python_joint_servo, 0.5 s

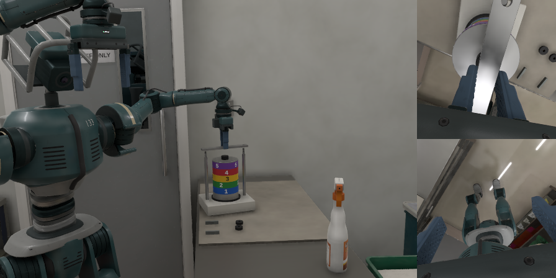R joints 156 8 -129 63 -24 106 -140, 408 -84 572, 0 0 -100, 0 -100 0, 110. L joints 69 124 -68 92 102 -94 25, 160 658 279, 0 0 -100, 81 -59 0, 24. Torso joints 489. Base. Camera 1139 -602 601, -63 75 -18, 77 64 -3
right.servo_j([2.727, 0.146, -2.253, 1.094, -0.426, 1.856, -2.444])
right.gripper.move(0.110)
left.servo_j([1.200, 2.157, -1.185, 1.612, 1.776, -1.633, 0.440])
left.gripper.move(0.024)
torso.move(0.489)
base.move(0.000, 0.000, 0.000)

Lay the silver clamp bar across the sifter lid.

left.servo_j([1.205, 2.157, -1.215, 1.620, 1.772, -1.606, 0.440])
left.gripper.move(0.019)
